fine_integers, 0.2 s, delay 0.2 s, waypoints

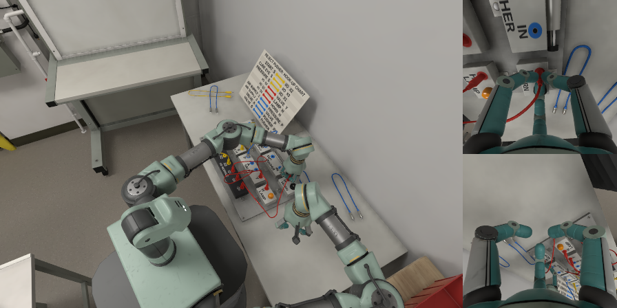R 426 -99 160, 0 0 -100, -17 99 0, 29, tips 0 -22 132, 20 11 132, -19 11 132. L 615 83 57, 1 1 -100, 97 25 1, 6, tips 0 11 145, 9 -6 144, -9 -5 143. Base. Camera 70 -219 1044, 33 46 -82, 81 -58 0
42598,-9936,16037,-2681,31299,56,2884,0,-2240,13241,1966,1132,13200,-1924,1103,13217,61461,8303,5744,19258,24807,263,552,0,1116,14453,916,-553,14369,-892,-540,14337,0,0,0

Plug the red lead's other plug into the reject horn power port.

42741,-9947,15973,-2687,31263,176,2978,0,-2274,13161,1982,1109,13169,-1898,1078,13131,61461,8303,5744,19278,24797,43,0,0,419,14155,113,-53,13972,-95,-41,13941,10,2,-8
